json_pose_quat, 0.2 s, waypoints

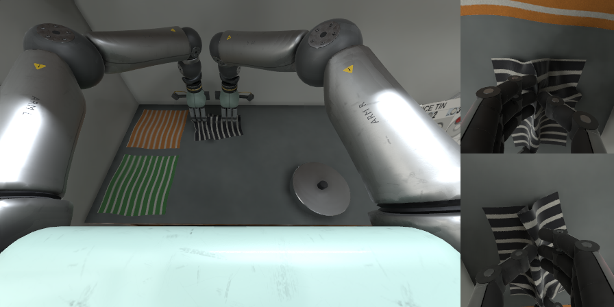R 642 3 858, -1 0 -100, -100 4 1, 0, tips 0 -9 144, 23 10 147, 0 8 145, -23 10 147. L 647 137 854, -1 0 -100, 100 -2 -1, 0, tips 0 9 145, 23 -10 147, 0 -8 145, -23 -10 147. Base. Head 0 58. Camera 125 1 1372, 53 0 -85, 0 -100 0
{"right": {"position": [0.642, 0.003, 0.858], "rotation": [0.003, 0.694, -0.720, -0.004], "gripper": 0.000, "thumb": [0.000, -0.009, 0.144], "index": [0.023, 0.010, 0.147], "middle": [0.000, 0.008, 0.145], "ring": [-0.023, 0.010, 0.147]}, "left": {"position": [0.647, 0.137, 0.854], "rotation": [0.004, -0.714, -0.700, 0.004], "gripper": 0.000, "thumb": [0.000, 0.009, 0.145], "index": [0.023, -0.010, 0.147], "middle": [0.000, -0.008, 0.145], "ring": [-0.023, -0.010, 0.147]}, "base": [0.000, 0.000, 0.000], "head": [0.000, 1.012]}

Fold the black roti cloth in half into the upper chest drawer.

{"right": {"position": [0.642, 0.003, 0.861], "rotation": [0.002, 0.694, -0.720, -0.002], "thumb": [0.000, -0.005, 0.143], "index": [0.023, 0.010, 0.146], "middle": [0.000, 0.002, 0.143], "ring": [-0.023, 0.009, 0.147]}, "left": {"position": [0.646, 0.138, 0.857], "rotation": [0.003, -0.714, -0.700, 0.003], "thumb": [0.000, 0.006, 0.144], "middle": [0.000, -0.002, 0.143]}, "head": [0.002, 1.012]}
